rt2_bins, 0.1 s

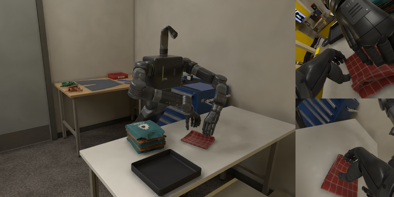R 402 -90 884, -1 2 -100, -25 97 2, 47, tips 15 16 124, 21 78 126, 4 78 125, -12 78 121, -28 80 109. L 522 -60 882, 0 -1 -100, -25 97 -1, 47, tips 14 -16 125, 21 -78 125, 4 -78 125, -13 -78 122, -28 -80 110. Base. Camera 1322 -1121 1482, -77 57 -29, 59 81 2

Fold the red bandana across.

0 130 121 125 128 128 128 128 128 128 128 128 128 128 128 128 128 128 128 128 128 128 128 130 121 125 131 128 129 128 128 128 128 128 128 128 128 128 128 128 128 128 128 128 128 128 128 128
